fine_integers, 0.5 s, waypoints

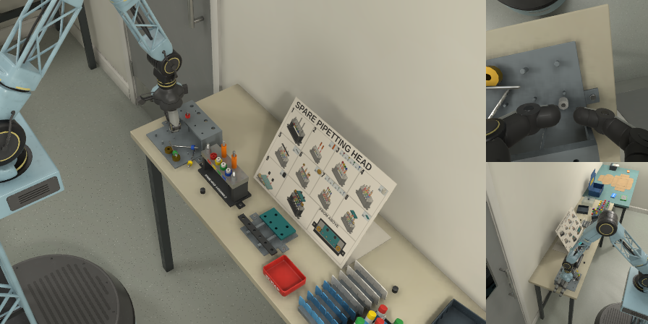R 615 87 34, 2 4 -100, 24 97 4, 15, tips 0 -20 158, 30 124 157, 0 18 161, -30 124 158. Base. Camera -86 -1351 1509, 39 57 -72, 82 -57 0
61529,8683,3434,3842,31064,617,1462,0,-2001,15800,3034,12443,15679,0,1791,16055,-3034,12378,15789,0,0,0

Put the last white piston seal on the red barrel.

61414,8336,1798,3845,31067,626,1481,0,-2060,15803,3034,12447,15674,0,1798,16048,-3034,12518,15725,0,0,0
